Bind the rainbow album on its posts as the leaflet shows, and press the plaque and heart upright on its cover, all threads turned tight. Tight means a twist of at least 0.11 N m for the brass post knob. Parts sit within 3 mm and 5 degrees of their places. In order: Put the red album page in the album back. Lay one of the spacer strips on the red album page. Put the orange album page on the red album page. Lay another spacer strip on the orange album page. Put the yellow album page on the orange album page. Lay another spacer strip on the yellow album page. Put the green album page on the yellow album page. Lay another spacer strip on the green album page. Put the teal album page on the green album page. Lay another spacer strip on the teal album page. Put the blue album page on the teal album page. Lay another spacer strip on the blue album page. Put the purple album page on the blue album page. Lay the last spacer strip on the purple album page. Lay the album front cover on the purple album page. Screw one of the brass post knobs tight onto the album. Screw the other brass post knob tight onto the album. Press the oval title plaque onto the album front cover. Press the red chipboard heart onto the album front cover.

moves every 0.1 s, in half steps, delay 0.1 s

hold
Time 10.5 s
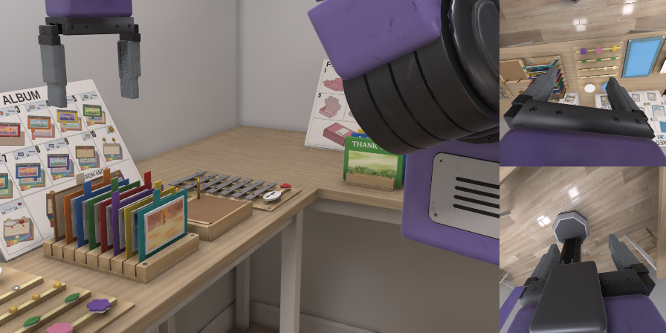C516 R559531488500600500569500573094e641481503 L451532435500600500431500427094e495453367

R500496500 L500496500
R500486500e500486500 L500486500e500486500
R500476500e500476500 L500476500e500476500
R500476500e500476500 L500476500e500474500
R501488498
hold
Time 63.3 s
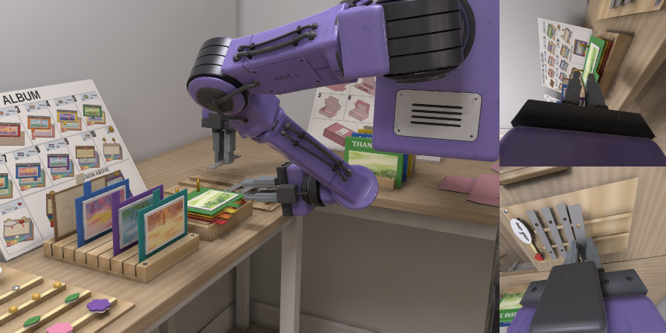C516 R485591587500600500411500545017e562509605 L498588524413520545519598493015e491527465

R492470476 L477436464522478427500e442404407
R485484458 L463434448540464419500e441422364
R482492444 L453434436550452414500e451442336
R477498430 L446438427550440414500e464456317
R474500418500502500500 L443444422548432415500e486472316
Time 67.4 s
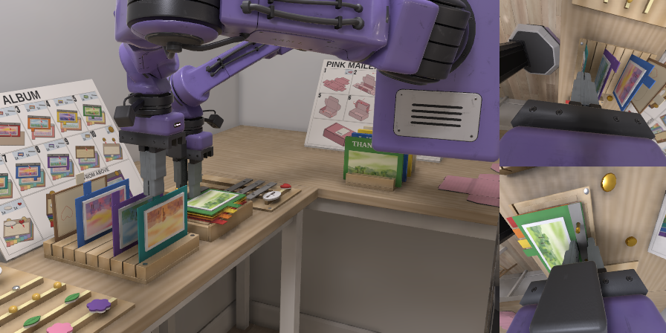C516 R469597538500600500411500546021e534511580 L462575477499600500411499546001e483499398

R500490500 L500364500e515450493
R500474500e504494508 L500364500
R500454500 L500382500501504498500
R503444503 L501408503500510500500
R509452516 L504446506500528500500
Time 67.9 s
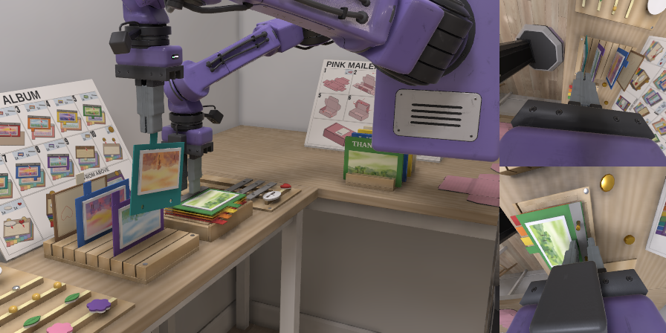C516 R469594538500600500411500546021e535510581 L462548477500600500411500546000e486489396

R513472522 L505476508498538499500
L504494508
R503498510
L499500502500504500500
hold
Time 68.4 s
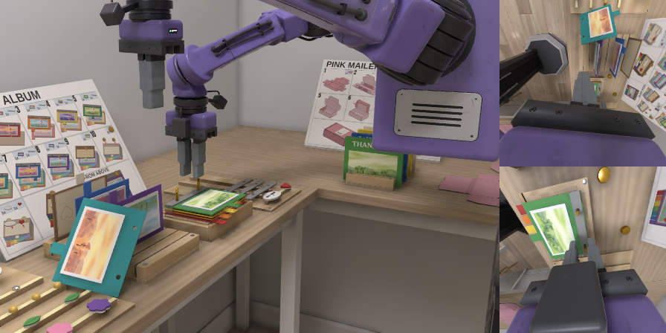C516 R470587541500600500411500546021e537506584 L462541478500600500421500561000e486486398

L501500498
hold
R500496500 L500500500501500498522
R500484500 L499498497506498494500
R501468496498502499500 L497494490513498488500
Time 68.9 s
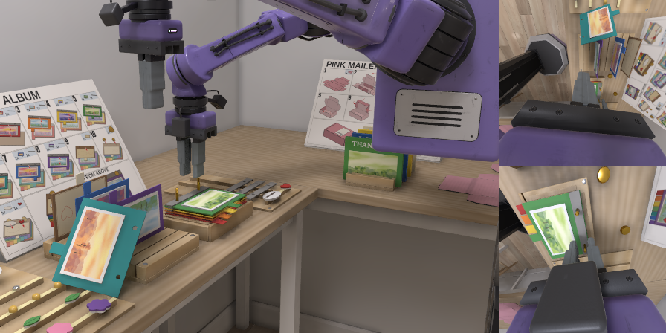C516 R470587541500600500411500546021e537506584 L462541478500600500422500562009e486486397

R506448483494510498500 L492488482525496477500
R512442462486524497500 L490482475536494466500
R516454431475544493500e504484501 L486478467545492457500
R518474402463562491500 L485474465549492454500
R513488375455576488500 L483474466548492456500
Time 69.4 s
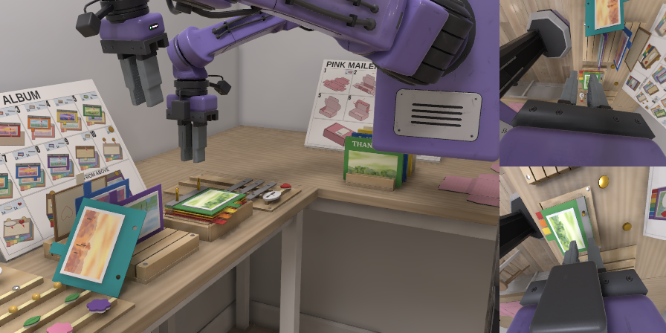C516 R472578536501600493418505557021e538500585 L461539474518596520420503560022e489492389

R506494360449584488500e492514493 L485474471542492460500
R497496354447588487500e489520490 L489480479532494469500
R486494357447590487500e488520487 L492486487522496480500
R469494363447588487500e481518476 L496494494512498490500
R455494373451580489500e473516463 L499498497
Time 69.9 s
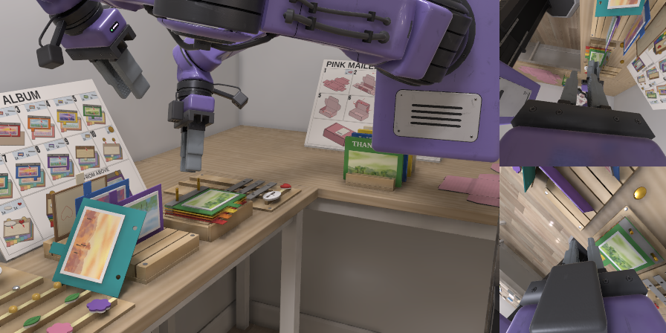C516 R473576506494591459466537587021e536503583 L458534468541578547419508557022e492498381

R446502380458566491500e466514447
R444506390470548495500e462514435
R450514403482528498500e461518426
R458518421e468522431
R469516444e475524444
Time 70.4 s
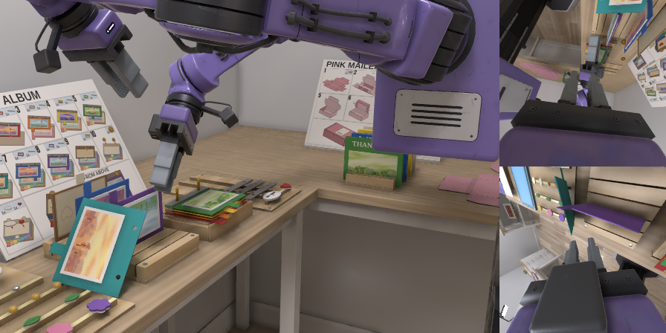C516 R462576481477578442509561579021e529506571 L457533468542576549418508557022e493499381

R481510465e487516465
R492506482e493512483
Re498500493
hold
hold
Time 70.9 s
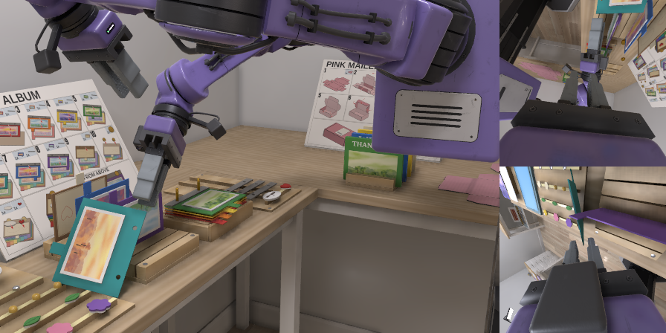C516 R458579473476577441510562578021e525509563 L457534468542576549418508557022e493499381

hold
R497506497
R495512492
R492524482
R489530477
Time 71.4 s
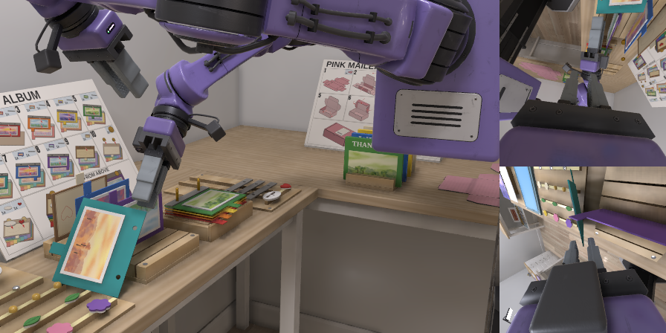C516 R457580472476577441510562578021e525510562 L457533468542576549418508557022e493499381

R489530477
R492524482
hold
R499506496500500500479
hold
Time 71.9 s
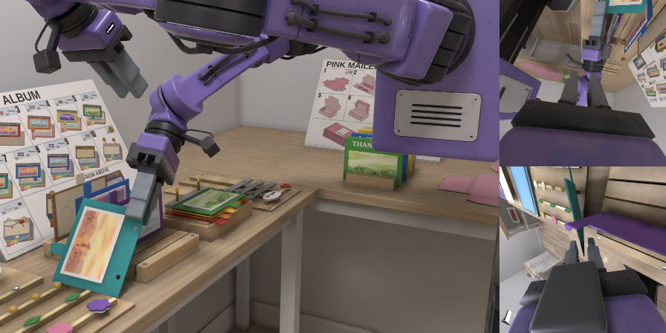C516 R455585468476577441510562578021e524514557 L457534468542576549418508557022e493499381

hold
hold
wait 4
R499498502
R498492499
R497480497
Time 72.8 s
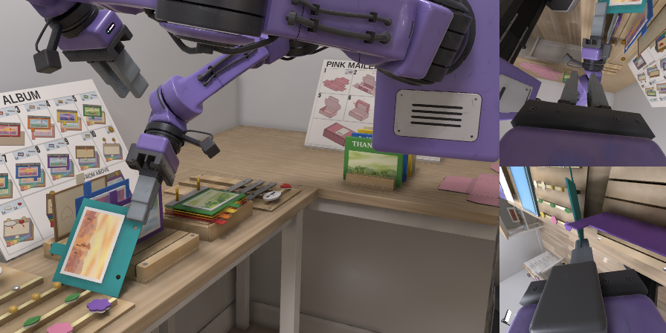C516 R455585468476577441510562578001e524514557 L457533468542576549418508557022e493499381

R498464495e501480503
R499450496e500474506
R505442504501500503500e503470516
R510440514502496505500e508462526
R523448532503488514500e516460549
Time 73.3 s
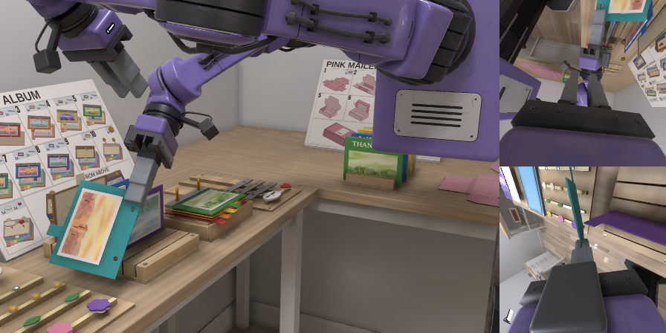C516 R455576468475577442509562578001e524510557 L457533468542576549418508557022e493499381

R533456550506478524500e525460566
R548466566511464540500e538464588
R561468579515454552500e552472604
R569470587517446559500
R571466587518444562500
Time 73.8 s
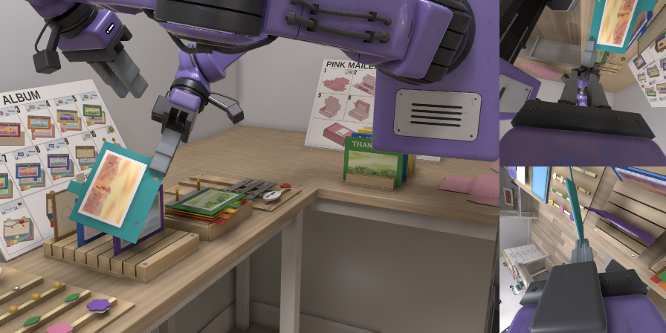C516 R464567480469575441476554581001e530501573 L457534468542576549418508557022e493499381

R571464585519442564500
R569462580519442564500e593516602
R562464569517448557500
R553466553515456548500
R538468535509470533500
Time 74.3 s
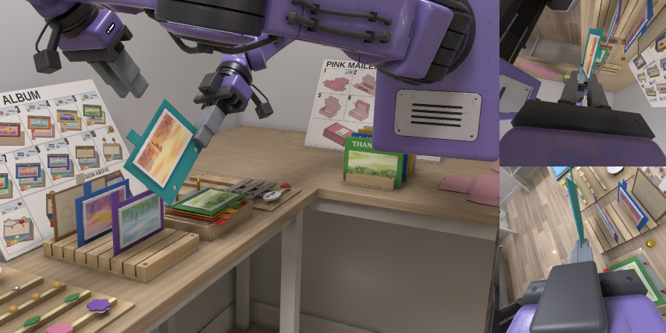C516 R479559498461566436427520566001e548501596 L457533468542576549418508557022e493499381

R525472518506482519500
R512480507
R504486501501496503500
hold
hold
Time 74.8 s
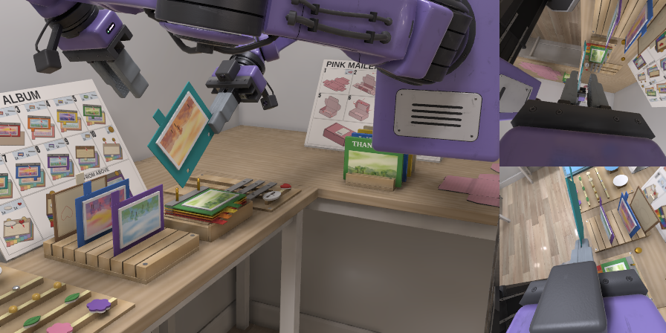C516 R483554501460564434419509557001e557502601 L457533468542576549418508557022e493499381

hold
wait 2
L505508504
L512518513
L521536525498500499500
L527548531
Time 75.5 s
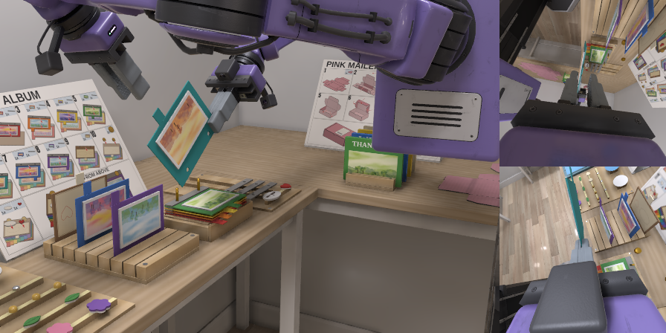C516 R483554501460564434419509557001e557502601 L458535468542576549418508557022e493499381

L530554534
L527550531
L520534522
L512520513e497510501
Le497512501
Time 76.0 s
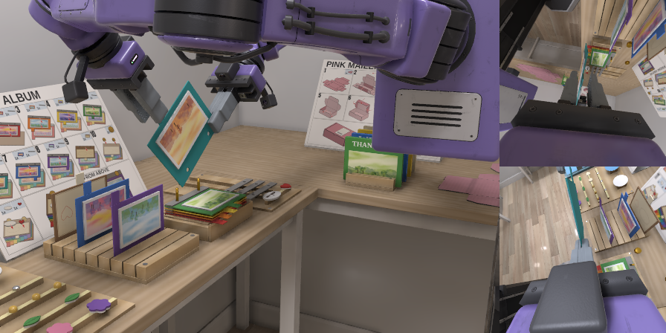C516 R483554501460564434419509557001e557502601 L464545475543577548419509557022e491501382

hold
L500500500
L500500500500500500478
hold
hold
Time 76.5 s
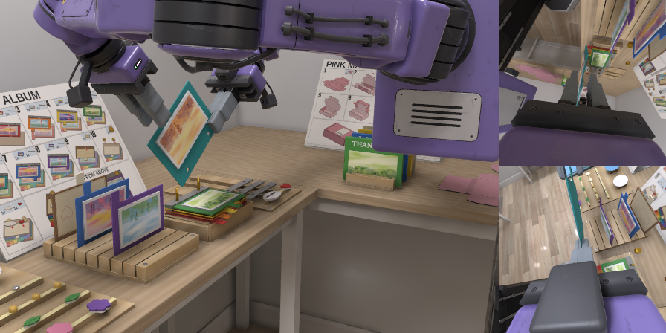C516 R483554501460564434419509557001e557502601 L464546476542577548418509557007e491503382

hold
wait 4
R500500500500500500517
hold
hold
hold
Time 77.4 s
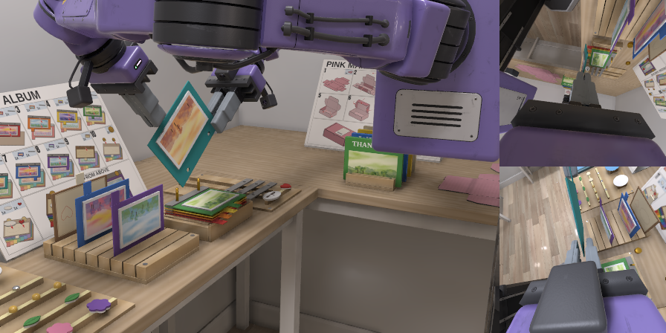C516 R483554501461564434418509557018e556502601 L464546476542576548418509557001e491503382

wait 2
R502498501
R503496503
R510488514
R517474530
R526468546 L502498501499502502500
R533472557502500501500 L502496501497504503500
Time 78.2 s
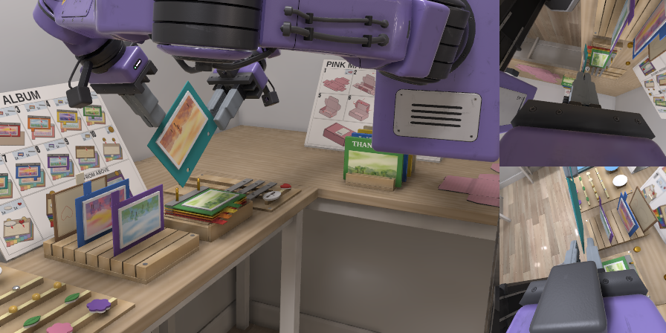C516 R484552503460564434419509557018e559501603 L464546476543576548419509557001e491503382

R536484571508498496505e569510532 L506494506493518508500
R538496588516496491500 L514492514490538511500
R535504608526494486500 L525490526486564516500
R530508628538492482500 L533490538486584521500
R523510642546490478500 L542492549488596528500
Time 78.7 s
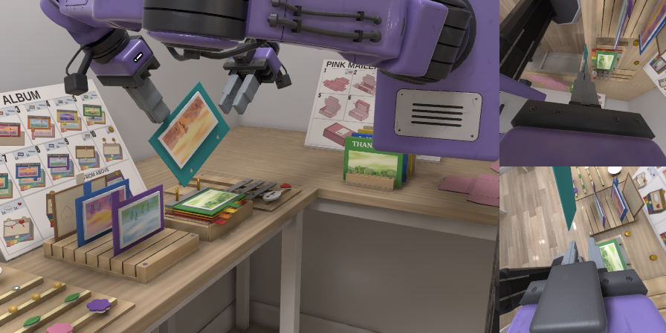C516 R492549520464570439418507557023e574502609 L466545477546582535431508572001e487500388

R513512652549488475500e519478500 L545498559493602536500e464474604
R507520656550488473500e505484498 L545502565499602549500e473482592
R502532658550488473500e493488495 L542504573505602562500e480490578
R500550658552490474500e485488495 L536504577511602576500
R498570652552490474500e473494492 L535502581512600583500
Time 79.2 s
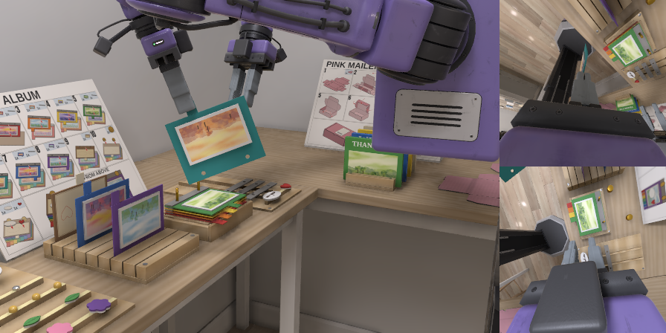C516 R495552552481592465414502552023e580498610 L475544490530595499498502600001e480494409

R495584638549490477500e465502491 L533498584511600587500
R491594614541492481500e460514492 L534494587508598590500
R489600583531494486500 L534498589503598591500
R490602552520496492500 L538508590499596591500
R492602527512498496500 L539524591493594589500e501526590
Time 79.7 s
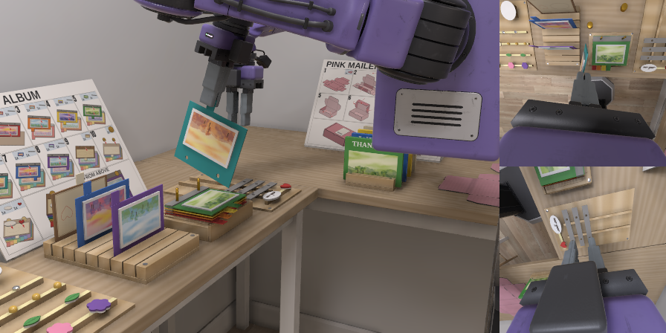C516 R494570580498600495411501546023e573499608 L483544509465593506564519574001e478493425

R496602511 L544542590485592588500e505540598
R499596504 L543562581474586589500e513542605
R499586502 L539580569464578589500e524538611
R500566500 L533592550459564589500e535534615
R500546500 L526596533460548586500e544540614
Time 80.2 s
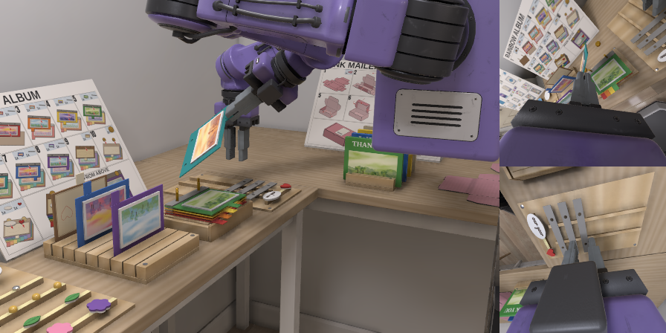C516 R493591583501600500411501546023e567506607 L491554527426558534565574518001e480500447

R501526498 L518598515472530577500e548564602
L511598504492514569500e547592583
L506596496507506556500e543612558
L506590496515502546500e540620536
L506578496516502533500e533610514
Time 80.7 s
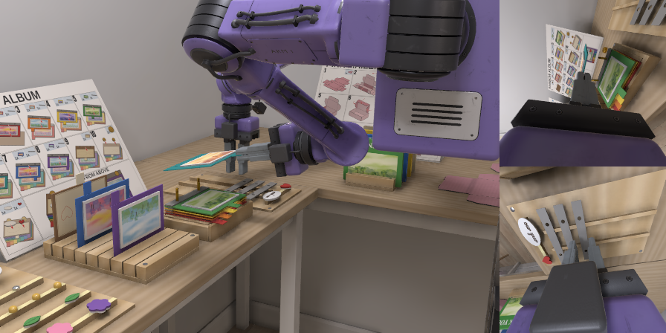C516 R493597583500600500411500546023e566509607 L495575532412517545515599493001e490515467

R500500500 L505562498510500519500e522586497
L501544496505500508500e512556491
L499528496e506528494
Le503510499
hold
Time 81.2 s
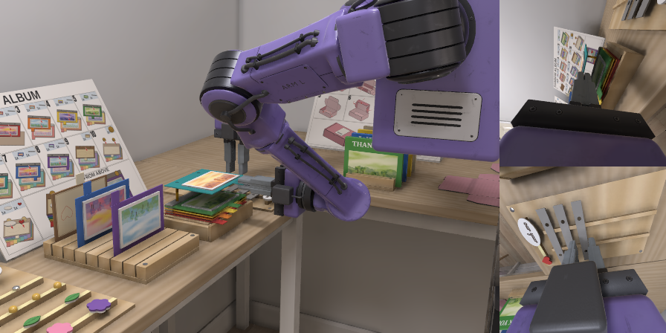C516 R493598583500600500411500546023e566509607 L496588532411499546499600500001e495533468

hold
hold
R500504500 L500500500
R498510499 L500502500
R499522497 L500506500
R499532497 L500510500
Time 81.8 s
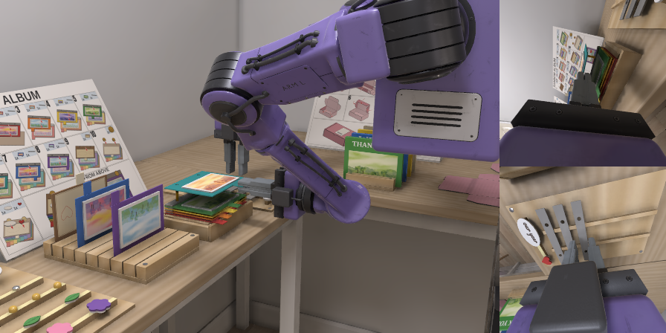C516 R493598583500600500411500546023e566509607 L496589531411500546500600500001e495533469

R501540498 L500514500e503512497
R500538500 L500516500e502516494
R500528500 L500518500e503520492
R500516500 L500522500e505520493
L500524500e508518496
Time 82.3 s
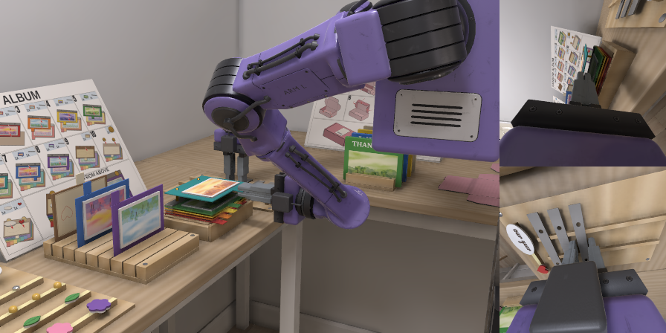C516 R492606583500600500411500546023e563512606 L496592532411500546500600500001e496535468

R500502500500500500477 L501526498
L501520498
L500512500500500500511
L500504500
hold
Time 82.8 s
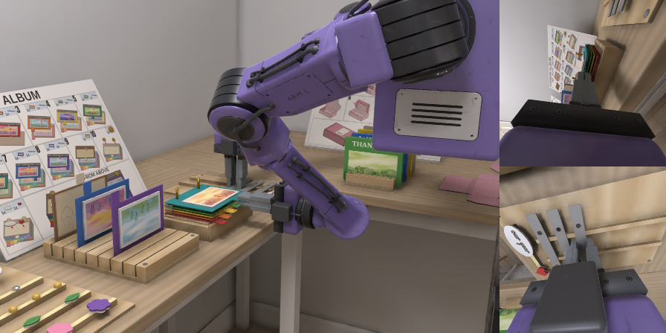C516 R492607583500600500411500546017e563512605 L496596532411500546500600500009e498539468

hold
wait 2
L503500499
R500498500 L513500494
R500494500 L523500489
R500482500 L524498485
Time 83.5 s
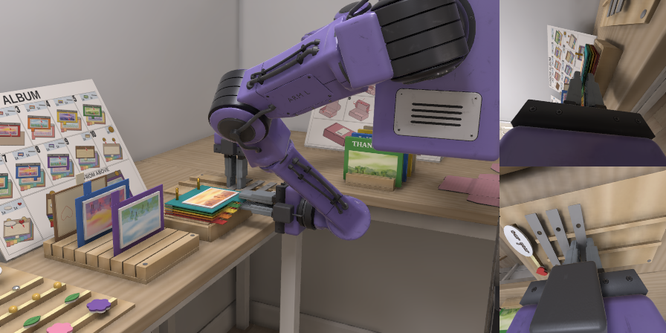C516 R492606583500600500411500546017e563512605 L497597531411500546500600500012e498539468

R501470498 L521494489
R501458498e516488508 L513486492499500497500
R503450499 L505476498498500495500
R502444501 L500462500491500484500
R500442500 L498452499487500472503
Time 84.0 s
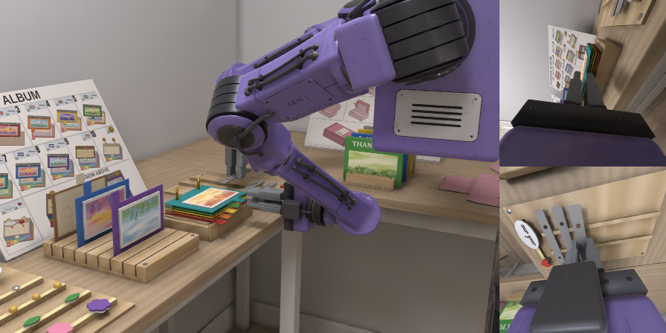C516 R493599583500600500411500546017e565510607 L500594529411502546502600499012e497541465

R498444499 L493444495485500458500e455404490
R498448495 L487440489489496449500e449398471
R494458487 L474438478505488438500e441400440
R489470479 L457438465522478427500e437410405
R481484463 L436438449540464419500e436426364
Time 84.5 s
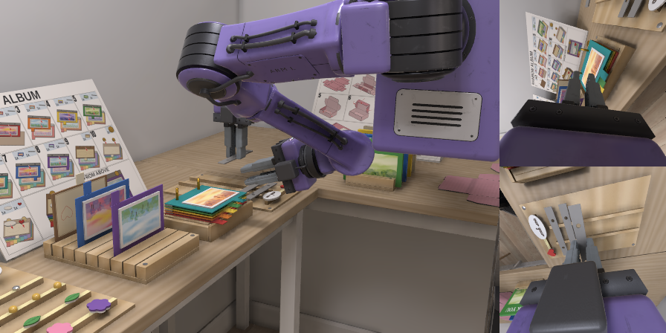C516 R492587582500600500411500546017e567505607 L498582527417536542537593495015e487522461

R473494450 L418438438548452413500e445440333
R464498434e471496485 L406440430550440414500e463454321
R460500424 L401446426547432417500e485470324
R457498419 L402460424542426419500e502480343
R456500416 L403474422537420422500e514488369
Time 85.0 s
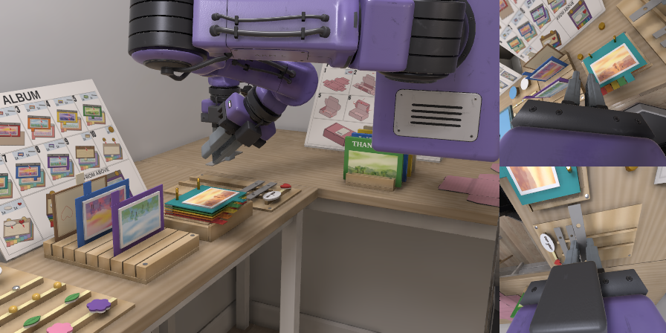C516 R485586570500600500411500546017e559504603 L479569513437572531576547545015e476509427

R455500413499500502500 L403488422529414425500e517494400
R455502413 L405500423521410429500e516498425
R457500414 L405504423514406433500e513496454
R457500419 L406504424509402435500e508494473
R463504427 L409502429500400441500e503488499
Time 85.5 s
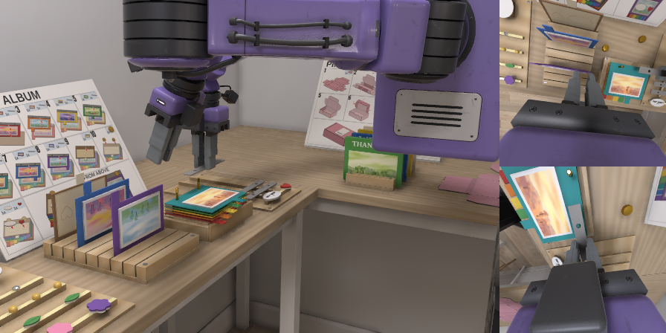C516 R475586551500600500411500546017e545504593 L458567496469594515539498592015e479507405

R467508437 L413502434496398445500e495486519
R475514451 L420502452492398457500e490486539
R479510465 L424498470494398470500
R489512479 L435500491495398483500
R495508490 L442498507498398493500
